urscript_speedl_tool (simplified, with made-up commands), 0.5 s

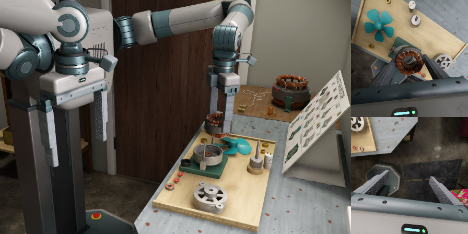R -192 372 702, 0 100 0, -54 0 -84, 128. L 151 457 1050, 0 100 0, 33 0 -94, 85. Base. Camera 635, 1 39 92, 100 -4 0

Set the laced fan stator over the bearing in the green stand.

right: speedl(in_tool([0.001, 0.000, 0.000, 0.00, 0.00, 0.00]), a=5)
right: rq_move(0)
left: speedl(in_tool([-0.015, -0.031, 0.120, 0.00, 0.00, -0.03]), a=5)
left: rq_move(106)
set_base([0.000, 0.000, 0.000])
